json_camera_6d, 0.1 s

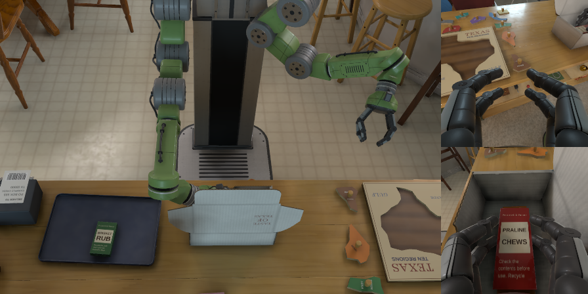R 41 195 1344, 76 39 52, 3 78 -63, 46, tips 18 -31 147, 18 31 147, -18 34 147, -18 -34 147. L 468 -24 1432, -28 96 -6, -95 -27 17, 36, tips 18 26 147, 18 -26 147, -18 -26 147, -18 26 147. Base. Camera 1216, 4 -62 -78
{"right": {"position": [0.041, 0.195, 1.344], "rotation": [0.652, -0.489, -0.580, 0.029, 0.780, -0.625], "gripper": 0.046, "thumb": [0.018, -0.031, 0.147], "index": [0.018, 0.031, 0.147], "middle": [-0.018, 0.034, 0.147], "ring": [-0.018, -0.034, 0.147]}, "left": {"position": [0.468, -0.024, 1.432], "rotation": [-0.149, -0.105, -0.983, -0.948, -0.268, 0.172], "gripper": 0.036, "thumb": [0.018, 0.026, 0.147], "index": [0.018, -0.026, 0.147], "middle": [-0.018, -0.026, 0.147], "ring": [-0.018, 0.026, 0.147]}, "base": [0.000, 0.000, 0.000]}

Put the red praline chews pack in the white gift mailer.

{"right": {"position": [0.041, 0.196, 1.345], "rotation": [0.652, -0.488, -0.580, 0.029, 0.780, -0.625], "gripper": 0.059, "thumb": [0.018, -0.040, 0.147], "index": [0.018, 0.040, 0.147], "middle": [-0.018, 0.011, 0.140], "ring": [-0.018, -0.011, 0.140]}, "left": {"position": [0.468, -0.024, 1.432], "rotation": [-0.149, -0.104, -0.983, -0.948, -0.268, 0.172], "gripper": 0.036, "thumb": [0.018, 0.025, 0.146], "index": [0.018, -0.026, 0.147], "middle": [-0.018, -0.026, 0.147], "ring": [-0.018, 0.026, 0.147]}, "base": [0.000, 0.000, 0.000]}
